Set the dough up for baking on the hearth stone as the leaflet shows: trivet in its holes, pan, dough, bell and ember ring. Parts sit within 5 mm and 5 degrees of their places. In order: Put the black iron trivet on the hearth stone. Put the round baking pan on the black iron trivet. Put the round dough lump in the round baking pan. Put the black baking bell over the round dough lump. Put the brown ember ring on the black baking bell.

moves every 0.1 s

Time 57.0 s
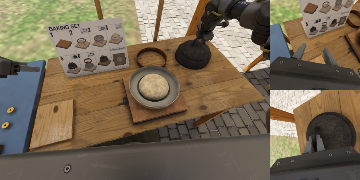C558 R610618421530584546528538412012e601542332 L392593336522577560594500465060e344541243

R500498500
R500492500
R500484500
R500471500
R499460499 L499499498
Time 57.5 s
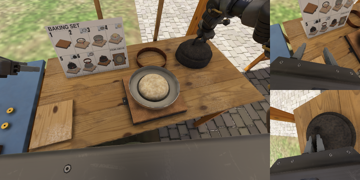C559 R610615421529584545528537412012e600540330 L392593336522577559594500465060e343541242

R497455497
R498462497
R498473498
R499483499
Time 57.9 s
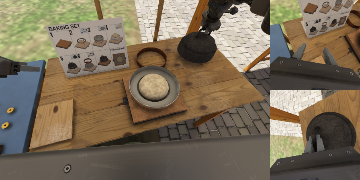C559 R610602421529584546528538412012e601533330 L392593336522577560594500465060e343541243

R499488499
hold
hold
hold
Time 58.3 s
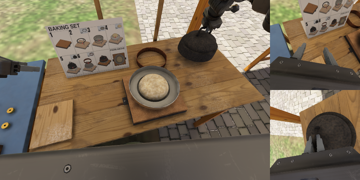C559 R610601421530584546528538412012e600532330 L392593336522577560594500465060e343541243

hold
hold
R499494497
R499493496
R498492496
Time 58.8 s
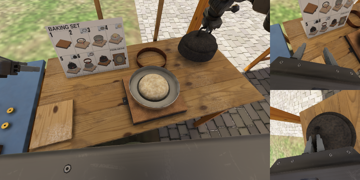C559 R610601421530584546528538412012e601532330 L392593336522577560594500465060e343541243

hold
hold
hold
R490489489
R481484479
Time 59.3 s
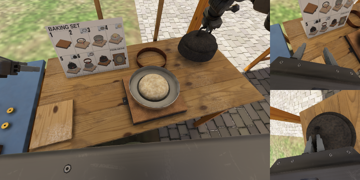C559 R610600421530584546528538412012e602531329 L392593336522577560594500465060e343541243

R469476468500500501500e514478490
R463472461e512475489
R459470458500500500500e507473489
R459472458500500500500e498468490
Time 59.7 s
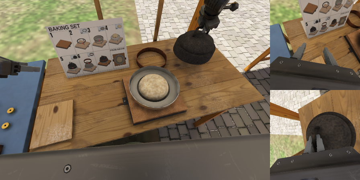C559 R596592407530584546527539412012e606523325 L392593336522577560594500465060e343541243

R459472459e491461489
R459472458499500500500e484457489
R460471457e477454488
R460473457500501499500e475457487
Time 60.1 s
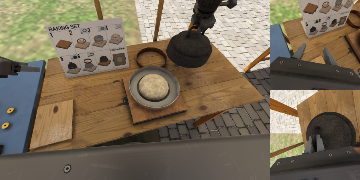C559 R580583391530584545526538411012e602508320 L392593336522577560594500465060e343541243

R459476456e472460486
R458480456e468463486
R458486456499500500500e464464486
R458490455e462470488
